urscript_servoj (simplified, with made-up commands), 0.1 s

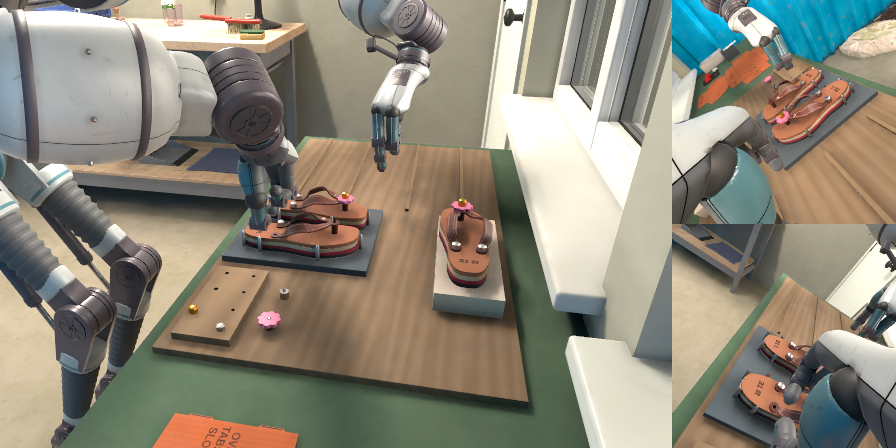R joints 103 65 -87 110 -71 56 125, 615 -233 88, 0 0 -100, 3 100 0, 7, tips 24 38 133, 26 78 135, 8 55 93. L joints 117 38 -102 86 123 -54 -64, 752 67 101, 1 -1 -100, 13 99 -1, 47, tips 21 -12 154, 21 -104 155, 9 -54 93. Torso joints 412. Base. Camera 880 -910 464, -21 86 -47, 97 23 0
right: servoj([1.7934, 1.1388, -1.5260, 1.9120, -1.2370, 0.9746, 2.1847])
right: rq_move(239)
right: set_thumb([0.024, 0.038, 0.133])
right: set_index([0.026, 0.078, 0.135])
right: set_middle([0.008, 0.055, 0.093])
left: servoj([2.0350, 0.6631, -1.7787, 1.5040, 2.1403, -0.9502, -1.1106])
left: rq_move(154)
left: set_thumb([0.021, -0.012, 0.154])
left: set_index([0.021, -0.104, 0.155])
left: set_middle([0.009, -0.054, 0.093])
set_torso([0.412])
set_base([0.000, 0.000, 0.0000])

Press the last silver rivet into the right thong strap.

right: servoj([1.7750, 1.1985, -1.5012, 1.8669, -1.1769, 1.0239, 2.0737])
right: rq_move(238)
right: set_middle([0.008, 0.054, 0.092])
left: rq_move(153)
left: set_thumb([0.021, -0.011, 0.154])
left: set_index([0.022, -0.104, 0.155])
